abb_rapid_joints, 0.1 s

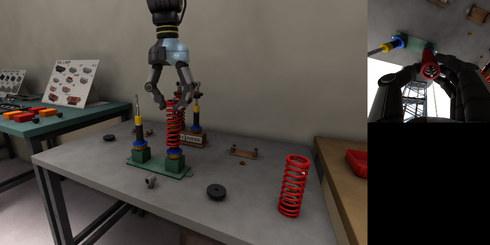R joints 13 26 16 114 -15 42 93, 644 -6 231, 0 -5 -100, 18 -98 5, 40, tips 0 -30 175, 30 23 177, 0 34 179, -30 22 177. Torso joints 509. Camera 141 -244 343, 89 35 -30, 37 -93 0
MoveAbsJ [12.7,26.2,16.4,114.3,-15.1,41.7,93.3], vmax, fine, tool0;
g_MoveTo 40.5;
Set_thumb [0.0,-29.8,175.1];
Set_index [30.3,22.5,176.8];
Set_middle [0.0,34.0,179.0];
Set_ring [-30.3,22.4,176.7];
Set_torso [509.0];

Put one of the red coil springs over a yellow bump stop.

MoveAbsJ [12.8,26.5,16.3,114.1,-15.2,41.6,93.2], vmax, fine, tool0;
g_MoveTo 25.9;
Set_thumb [0.0,-21.5,172.7];
Set_index [30.3,23.2,176.8];
Set_middle [0.0,19.3,175.7];
Set_ring [-30.3,23.2,176.8];
